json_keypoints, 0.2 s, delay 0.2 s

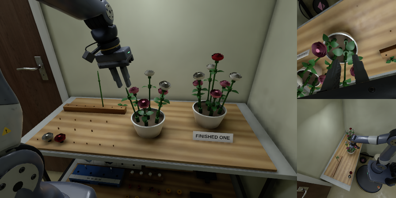R 425 -162 252, 8 -20 -98, 34 93 -16, 25. Base. Camera -108 -255 477, 88 1 -48, -1 -100 -4
{"arm": {"points": [415.2, -137.9, 369.4, 417.5, -182.9, 255.9, 432.7, -141.2, 248.6]}, "base": [0.0, 0.0, 0.000]}

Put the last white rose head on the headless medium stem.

{"arm": {"points": [411.9, -71.1, 370.2, 403.7, -124.4, 256.8, 436.0, -58.5, 247.6]}, "base": [-0.1, 0.1, 0.000]}
